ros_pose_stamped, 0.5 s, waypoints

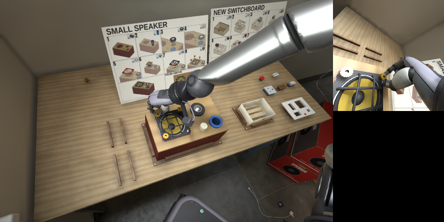R 489 -193 143, 0 1 -100, 94 33 1, 3, tips 7 27 104, 13 48 104, 6 38 53, -8 36 47. Base. Camera 338 49 630, 23 -47 -85, -82 -57 9
pose: {position: {x: 0.4892, y: -0.1930, z: 0.1429}, orientation: {x: -0.579, y: -0.815, z: -0.005, w: 0.001}}
gripper: {position: 0.0030}
thumb: {thumb_x: 0.0069, thumb_y: 0.0273, thumb_z: 0.1036}
index: {index_x: 0.0135, index_y: 0.0482, index_z: 0.1041}
middle: {middle_x: 0.0057, middle_y: 0.0377, middle_z: 0.0529}
ring: {ring_x: -0.0084, ring_y: 0.0364, ring_z: 0.0467}
base: {forward: 0.0000, left: 0.0000, turn_left: 0.000}

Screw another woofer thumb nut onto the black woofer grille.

pose: {position: {x: 0.4847, y: -0.1902, z: 0.1439}, orientation: {x: -0.941, y: -0.338, z: -0.003, w: -0.003}}
gripper: {position: 0.0000}
thumb: {thumb_x: 0.0173, thumb_y: 0.0355, thumb_z: 0.1015}
index: {index_x: 0.0135, index_y: 0.0452, index_z: 0.1031}
middle: {middle_x: 0.0057, middle_y: 0.0378, middle_z: 0.0529}
ring: {ring_x: -0.0083, ring_y: 0.0355, ring_z: 0.0472}
base: {forward: 0.0000, left: 0.0003, turn_left: 0.001}
